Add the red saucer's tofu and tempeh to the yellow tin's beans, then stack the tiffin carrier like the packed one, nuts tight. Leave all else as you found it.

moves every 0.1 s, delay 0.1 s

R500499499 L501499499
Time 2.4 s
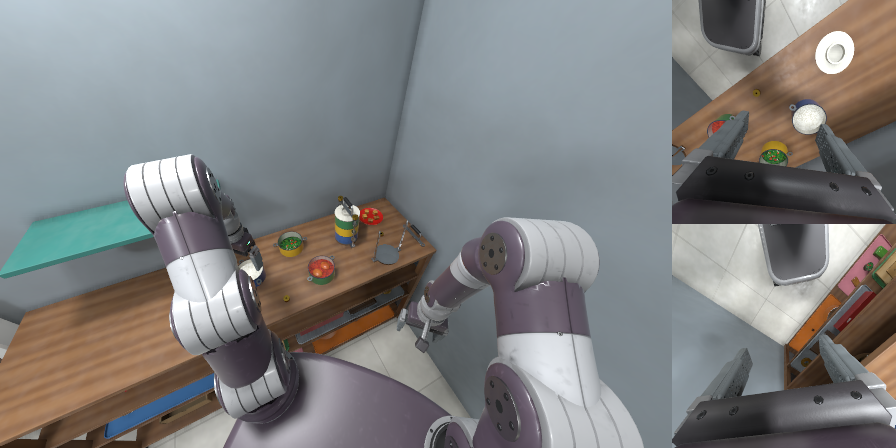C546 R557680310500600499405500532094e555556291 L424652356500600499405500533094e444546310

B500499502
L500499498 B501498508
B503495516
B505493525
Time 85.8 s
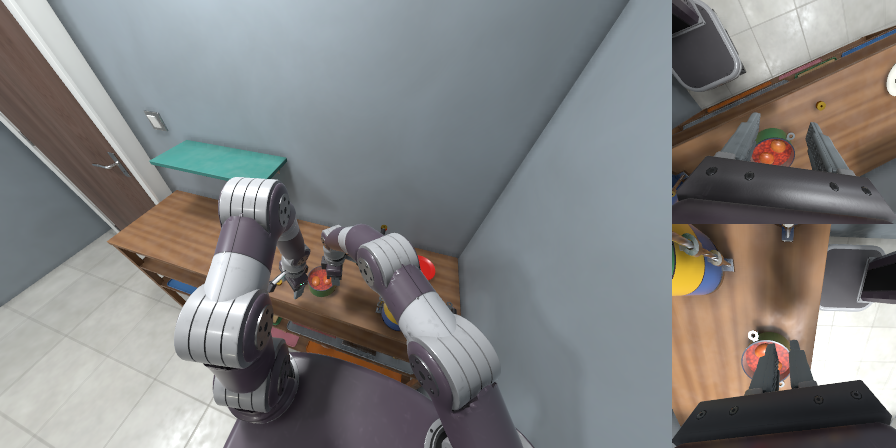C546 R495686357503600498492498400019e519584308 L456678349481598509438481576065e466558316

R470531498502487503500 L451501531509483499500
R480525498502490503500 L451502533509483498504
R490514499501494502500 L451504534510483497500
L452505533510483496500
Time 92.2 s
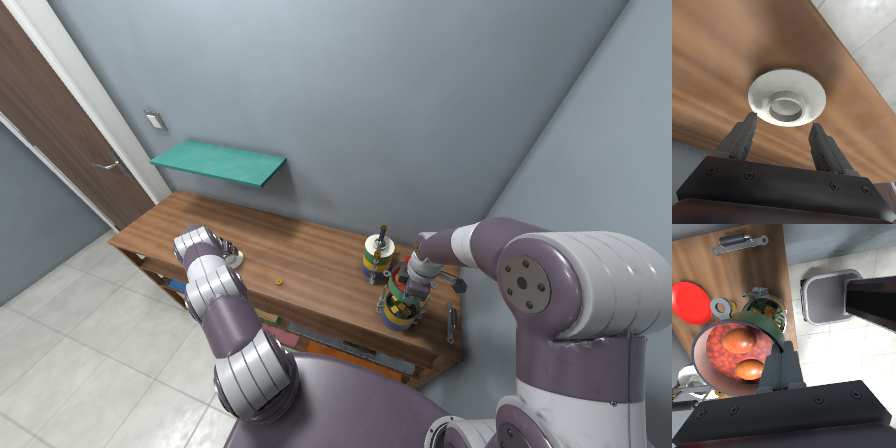C546 R549654324500600500469500405004e549546276 L375706404491590543402499481073e413609337

hold
R501499499501500500500
hold
hold
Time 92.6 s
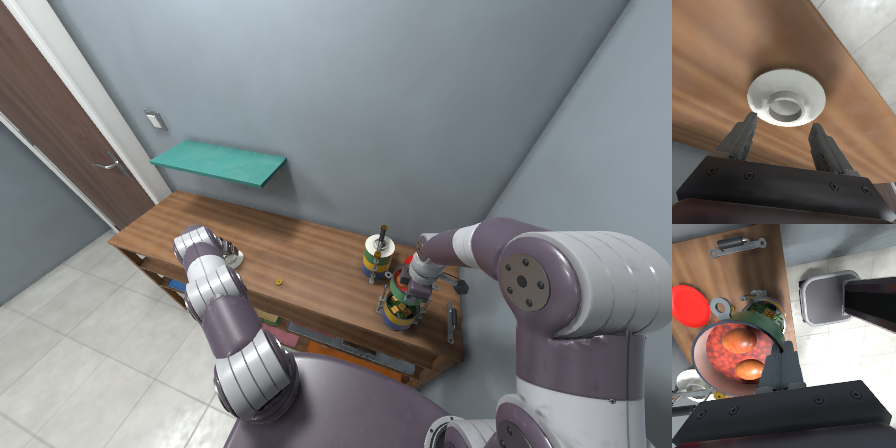C546 R549654324500600499469499405004e550546276 L375706404491590543402499481073e413609337

hold
hold
R501509498
R502520497502500500500
R502525497
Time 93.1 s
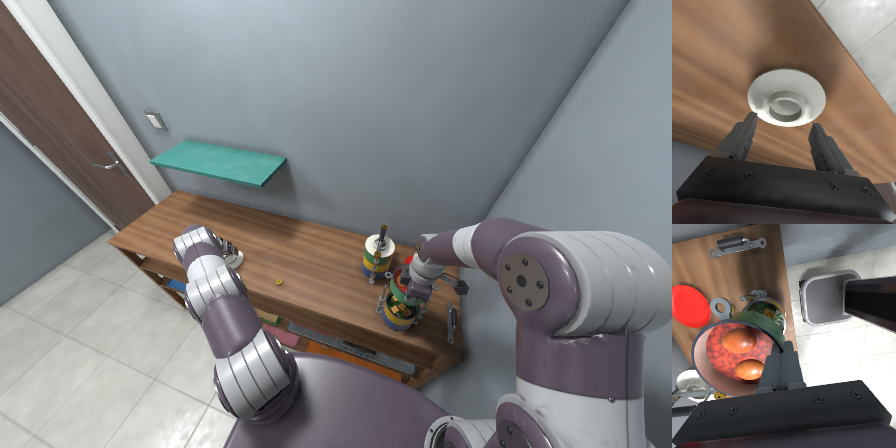C546 R549656324500600500469500405004e550547277 L375706404491590543402499481073e413609337

R502523498
R501519498
R501513498
R501510498
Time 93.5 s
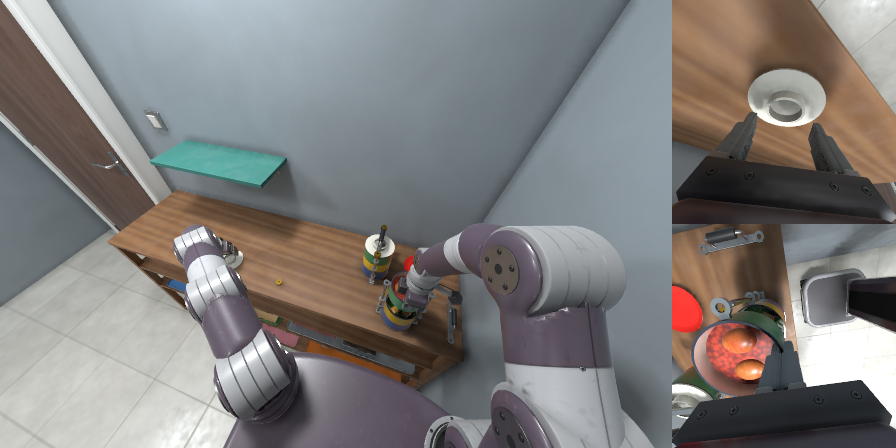C546 R550666323500600500469500405004e550551283 L375706404491590543402499481073e413609337

R501508499
hold
R501500499
hold
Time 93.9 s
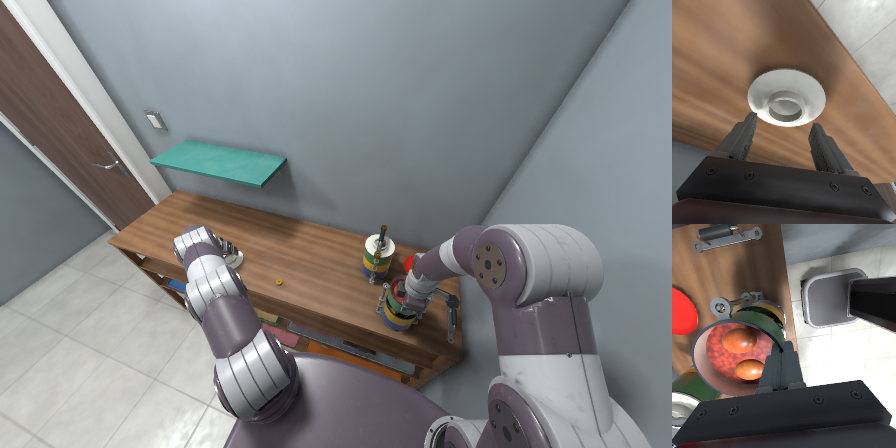C546 R550670323500600500469500405004e550553286 L375706404491590543402499481073e413609337

hold
R500509499
R500520499
R501523499
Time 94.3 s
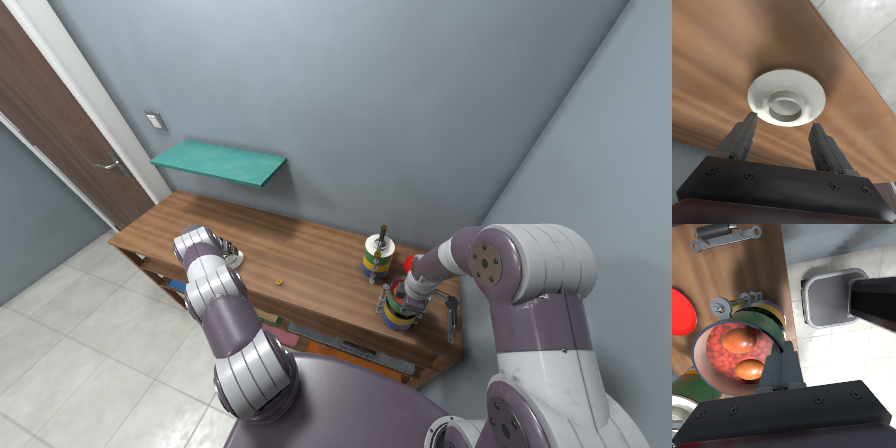C546 R550673323500600500469500405004e550554287 L375706404491590543402499481073e413609337

R501518499
R501510499
hold
hold
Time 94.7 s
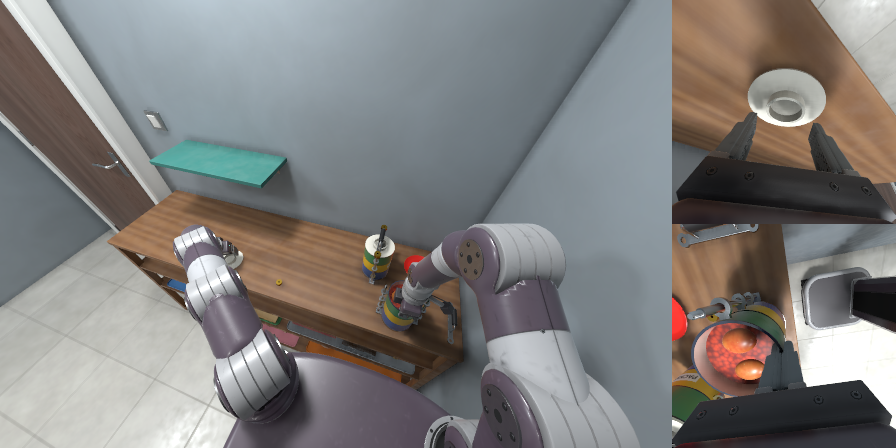C546 R550680323500600500469500405004e550559292 L375706404491590543402499481073e413609337

hold
R501500499500500500512 L501506499
R501498499 L500513500
R501486499500501500500 L500516500
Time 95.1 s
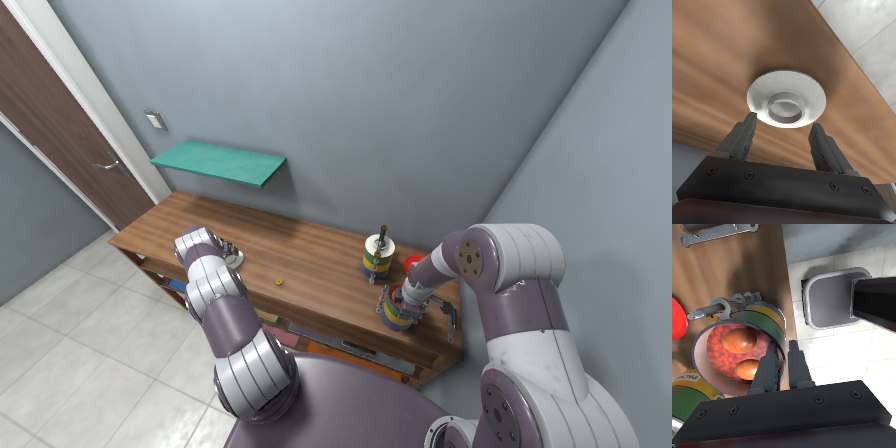C546 R550680323500600500469500405016e550559292 L375708404491590543402499481073e413610337

R502472500500503500500 L500513499501500500460
R511468508500514500500 L501507498501500500460
R522471517499526500500 L501501498500500500460
R528476524499533500500 L501499499500500500490
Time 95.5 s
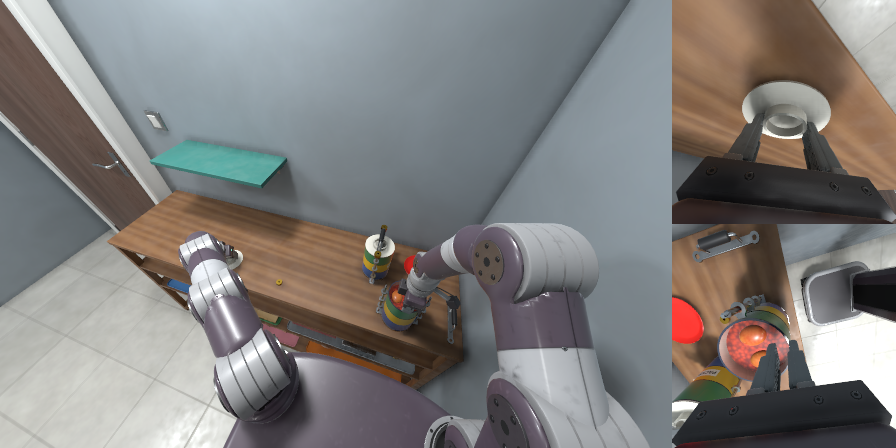C546 R553670326500600501457501410016e551554287 L375712405491590543402500482055e413616337

R530481527499534500500 L501499500500500500490
R529484526500533500500 L501499499500500500490
R529486524500533499500
R529487523501533499500
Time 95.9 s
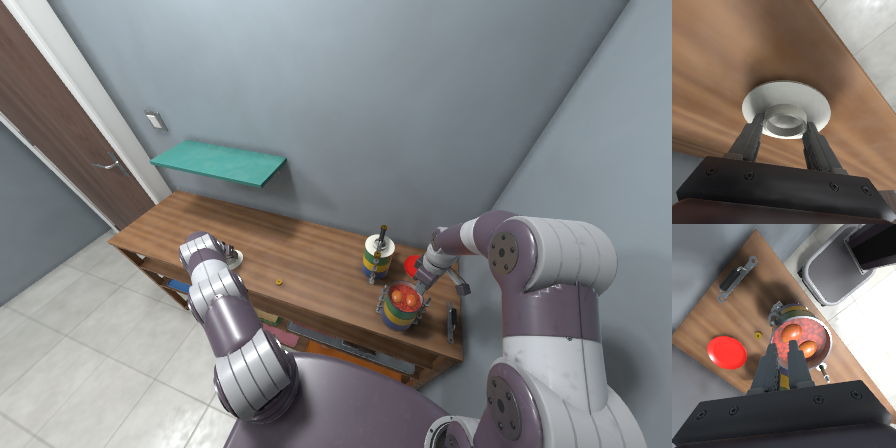C546 R565662337500600499420499441016e557554289 L375712404492590543402500482055e413616337

R530488523501534499500
R530488522501534500500
R530488522501533500500
R529488522501533500500
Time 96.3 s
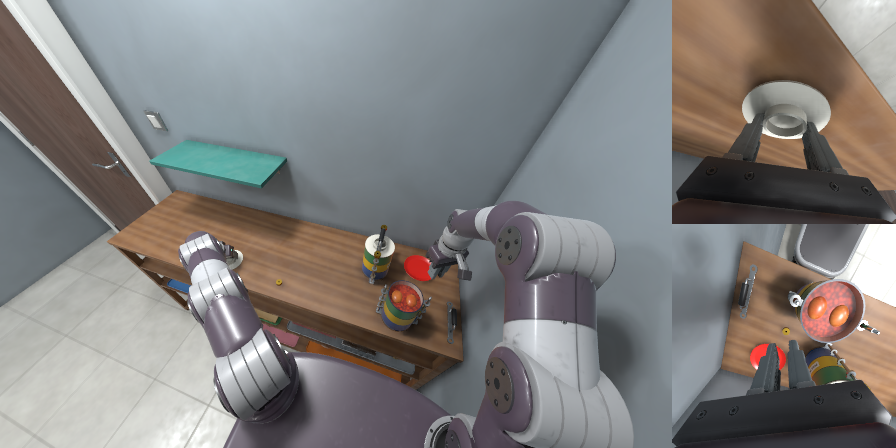C546 R577657347500600500401500485016e562557293 L375712404492590543402500482055e413616337

R528488522500532500500
R524490519500526500500
R518492514501519500500
R510495506501511500500
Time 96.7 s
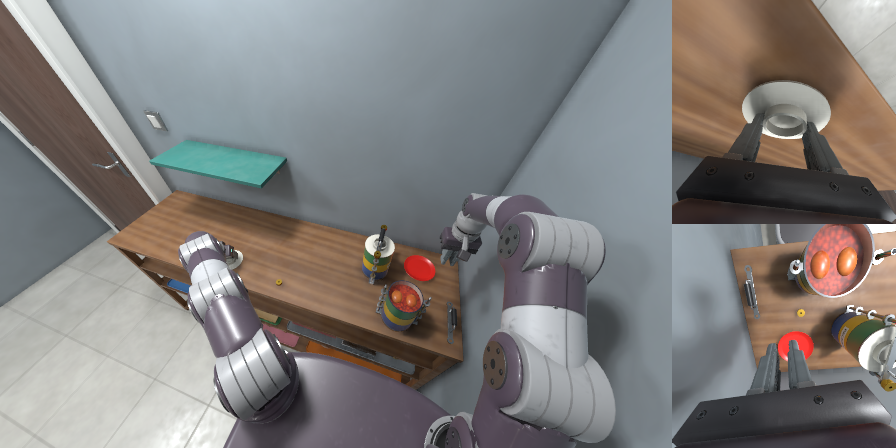C546 R587653356500600499404501526016e568561297 L375712404492590543402500482055e412616337

hold
hold
R500500499
L501497499
L506485498
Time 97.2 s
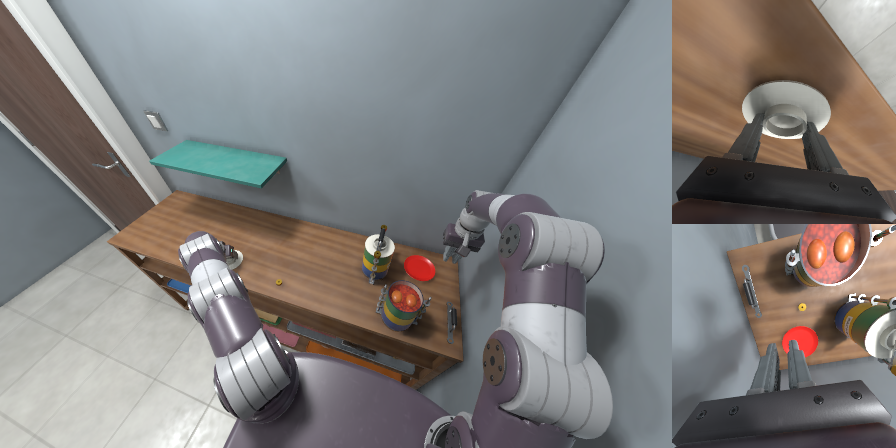C546 R589652357500600500405500533016e569562298 L375712404492590543402500482055e412616337

L514471496499499501500
L529464491497499501500
L542465486495499501500
L549468485495500501500
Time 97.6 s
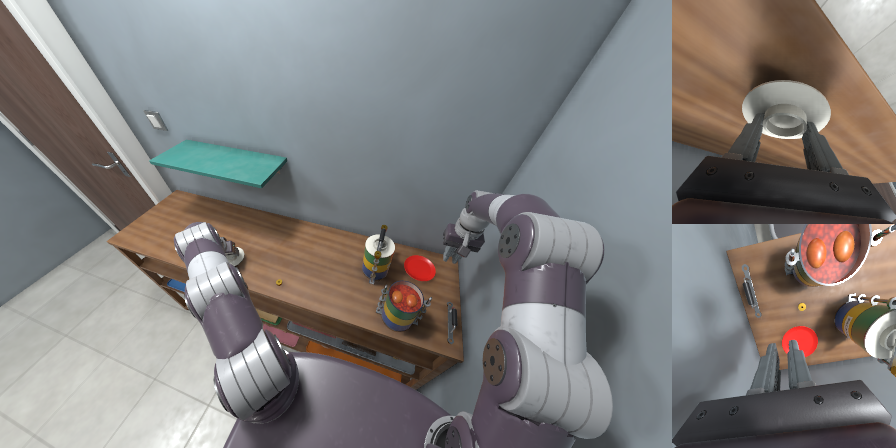C546 R589652357501600500405501532016e570562298 L381704403490590542402498480055e416603337

L550470485496500501500
L551472484496500500500
L552473483496500500500
L552474483497500500500
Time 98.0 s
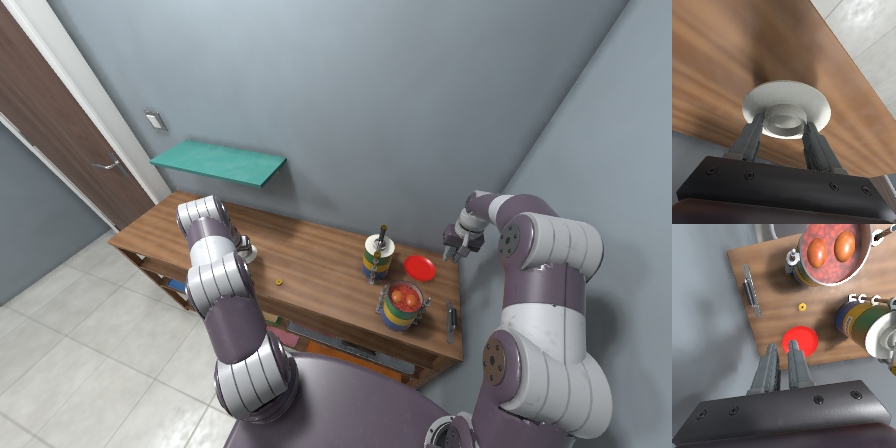C546 R589652357500600500405500532016e569562298 L400692397488592536402495480055e427583337

L552475484498500500500
L552475483498500500500
L553476483497499500500
L554477483
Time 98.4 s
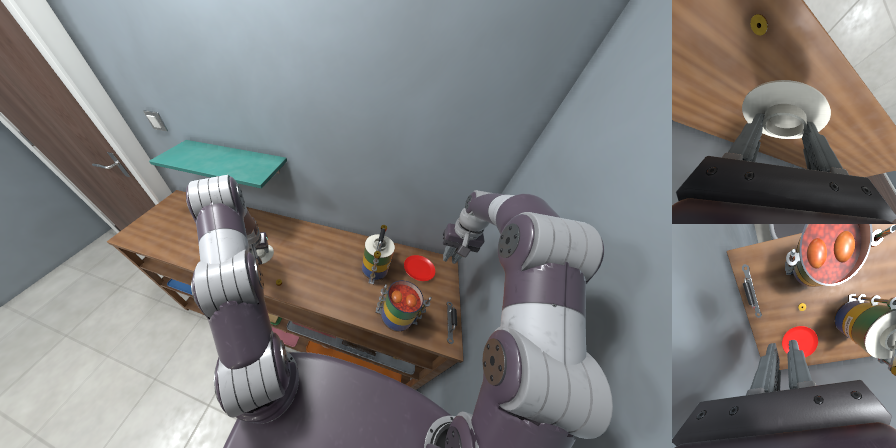C546 R589652357500600500405501532016e569562298 L421682390487593533402494480055e440569335

L554477482
L554478481499500500500
L554480481
L554481481
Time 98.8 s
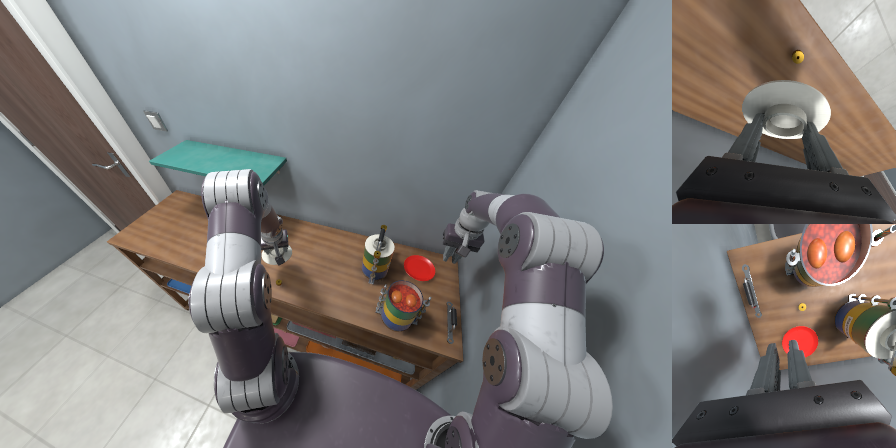C546 R589652357500600500405500532016e569562298 L442672384486594531403493479055e455561326

L554482481
L554483480
L554484479
L554484479500500499500
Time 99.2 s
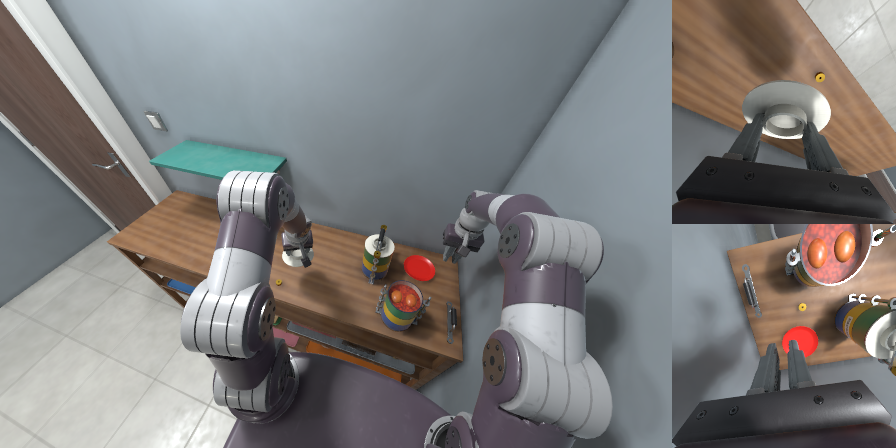C546 R589652357500600500405500532016e569562298 L464665376486594531403492479055e466555316

L555485480501500498500
Re500501500 L554486480e522492486
L554487479
L554489478501501499500
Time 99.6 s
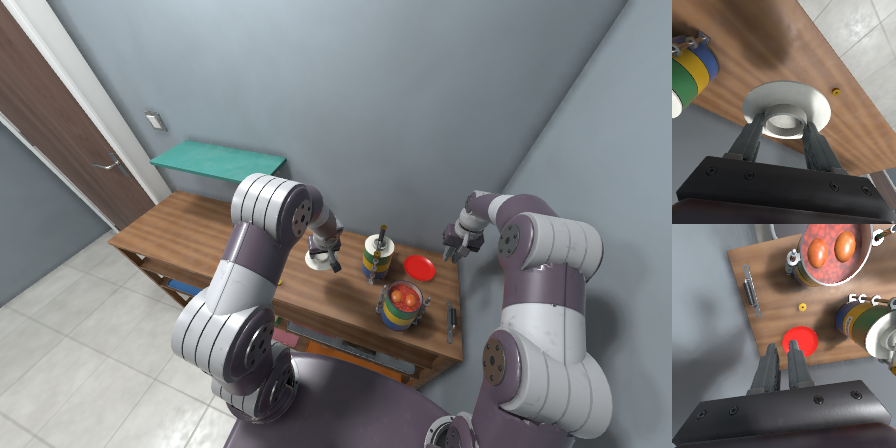C546 R589652357500600500405500532016e569563299 L486659369487594532403494478055e476552308

L555490478
L555491477502500498500
L554493477502500498500
L554495476502500498500
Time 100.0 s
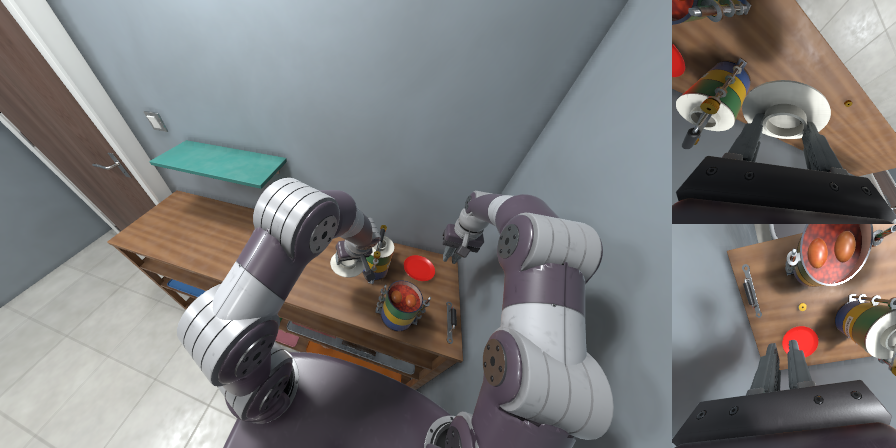C546 R589653357500600500405500532016e568563299 L508655360487593534402494479055e484552302

L554497476502500498500
L554500475503501498500
L553503474503501499500
L552506474503501499500
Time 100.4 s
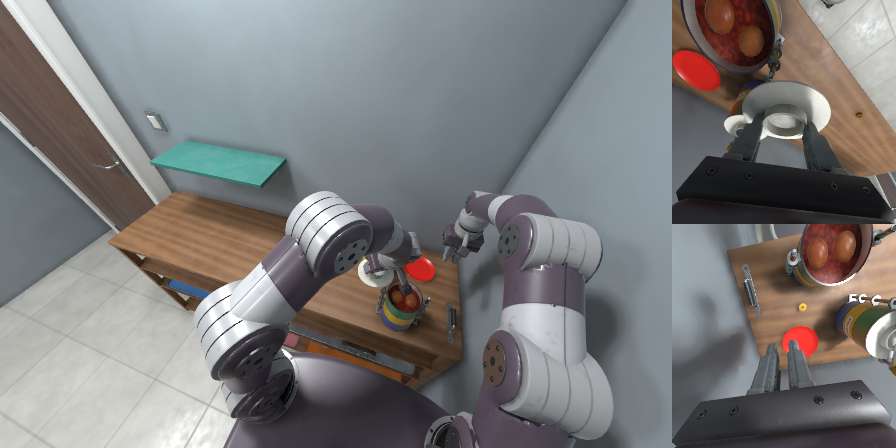C546 R589653357500600500405500532016e568563299 L530654350489592538402497478055e495555298

L549510475503500498500
L539513478503500498500
L528513483
L514508491501501499500
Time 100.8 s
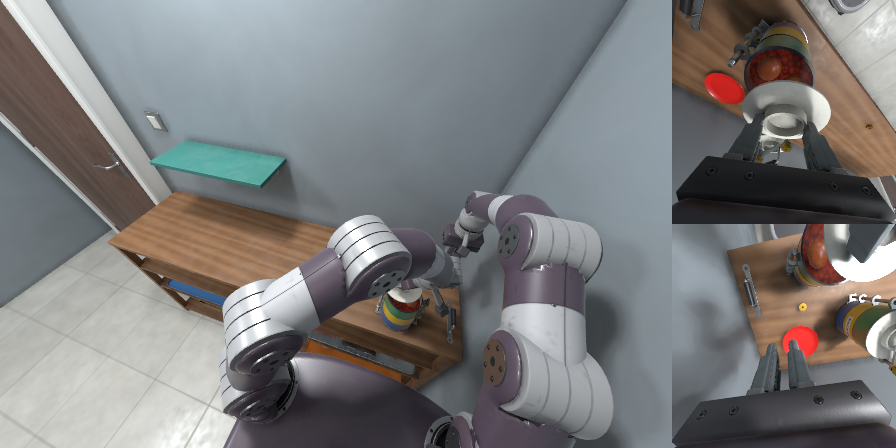C546 R589653357500600500405500532016e568563299 L550659340489590542402498478055e507562294

hold
hold
hold
L499499499
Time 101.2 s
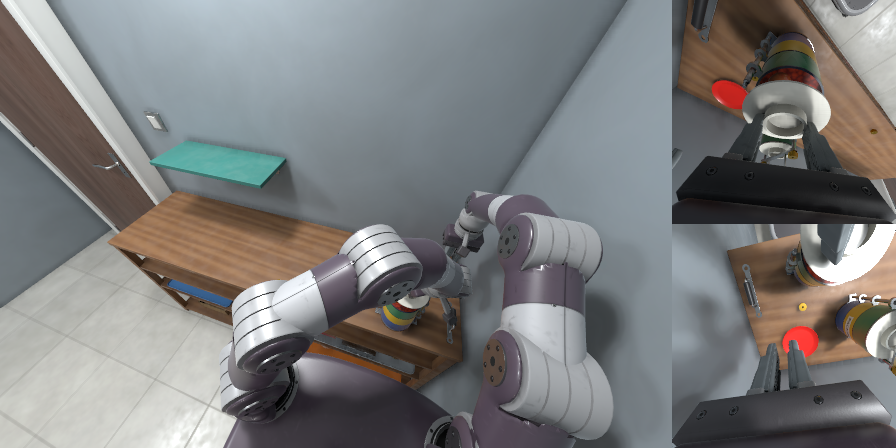C546 R589653357500600500405500532016e568563299 L553661338490590543402499479055e510564293

hold
hold
L498499499
hold
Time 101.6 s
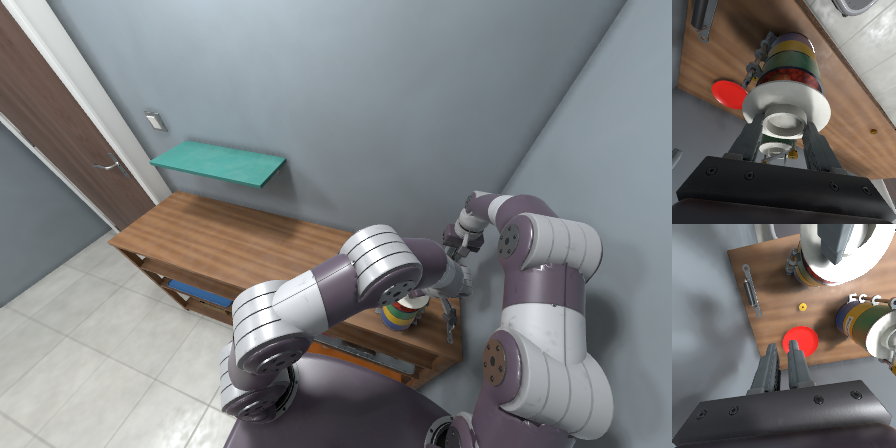C546 R589653357500600500405500532016e568563299 L553661338490590543402499479055e510564293

hold
hold
L497508503
L496516505501500501500
L496521504
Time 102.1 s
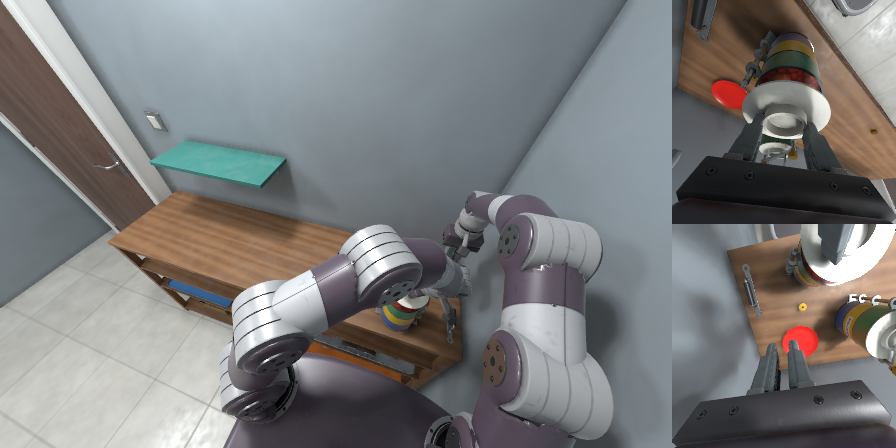C546 R589653357500600500405500532016e568563299 L553662339490590543402499479055e510565294

L498520502
L499517500
L499512499
L498506498
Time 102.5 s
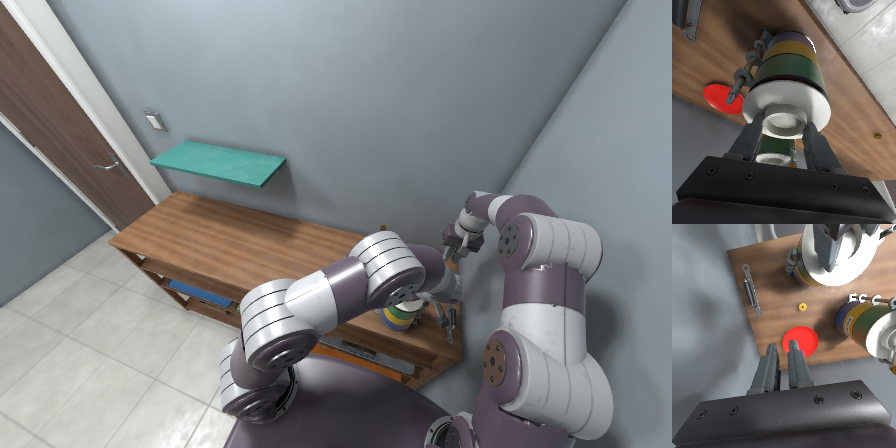C546 R589653357500600500405500532016e568563299 L552671340489590543402498479055e513570295

hold
hold
hold
R502512492498500498504 L499500500500500500511
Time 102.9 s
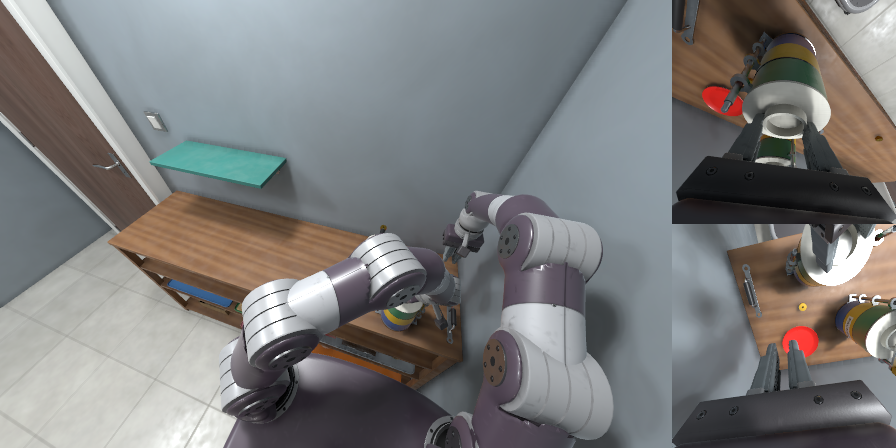C546 R589653357500600500405500532016e568563299 L552672340490589543402499479055e514571296

R505525485496501497508 L498498500500500500509
R507536479494501495500 L497485501499500499500
R509540477492501494504 L493471502499500498495
R509543475492501493500 L478468507496500497500
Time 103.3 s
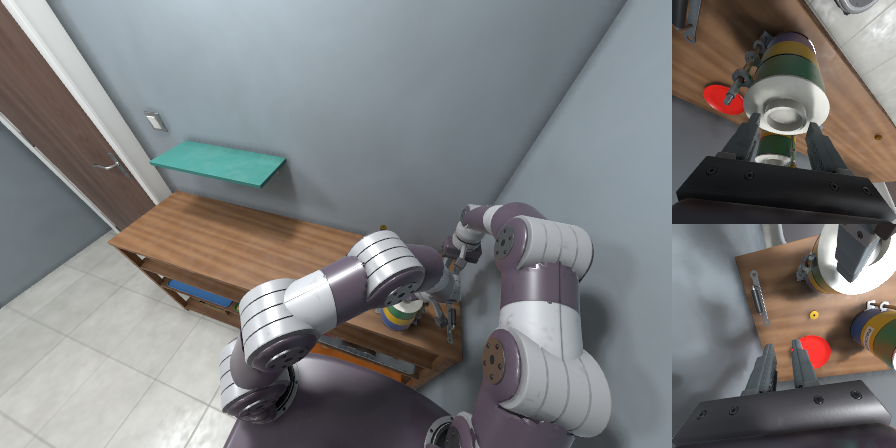C546 R591664351505600493406507533028e569565300 L552669340490590543402499479059e512569295

R510542474492501493500 L462474513494501495496
R510542473492500493500 L452484517493501495500
R511542473492501494500 L447494516493501497500
R512542474493501493500 L446504514493500498500
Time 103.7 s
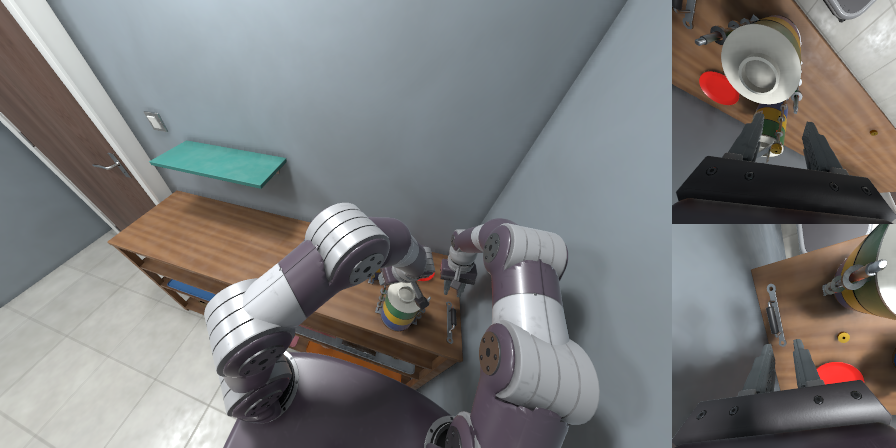C546 R596682340514597481407519532028e571574305 L537660346497594535402504481055e499558297

R512540475493501493503 L446510513493500499495
R509533480494500494500 L447515512493500500500
R506524487496500496500 L447518512494500501500
R502513493498500498500 L448521511495500501500
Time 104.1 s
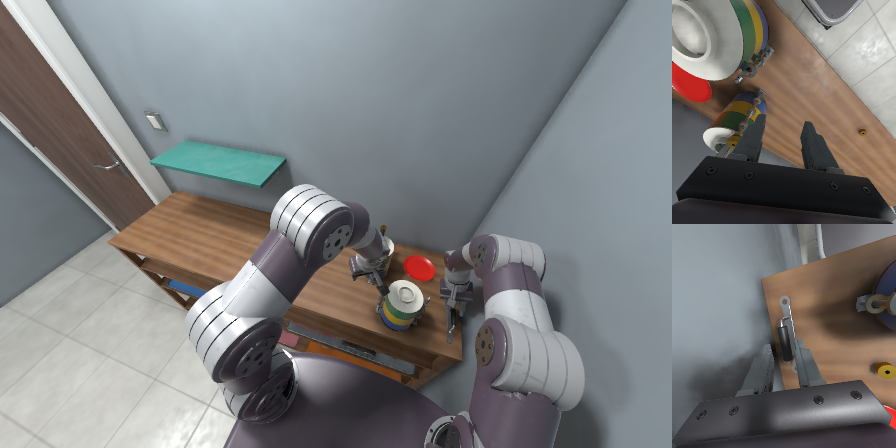C546 R600698331521594472410530531031e574586309 L515665351499597525402504481050e488554303

L449522510495500501496
L449524509494499502500
L449526510495500502500
R500499500 L450527510495500502500
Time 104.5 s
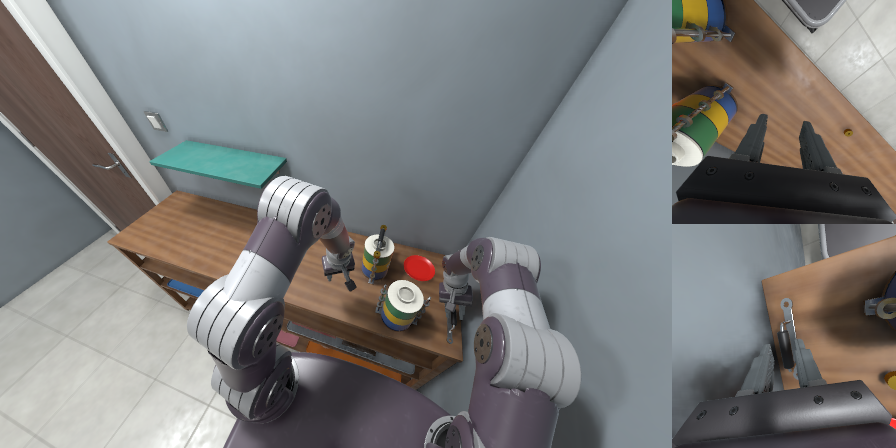C546 R601700330522593471410531531031e574589310 L495674356498598517402501480046e481557313

L451527510496500502496
L451527510496500502500
L451528510496500502500
L451528511496500501500
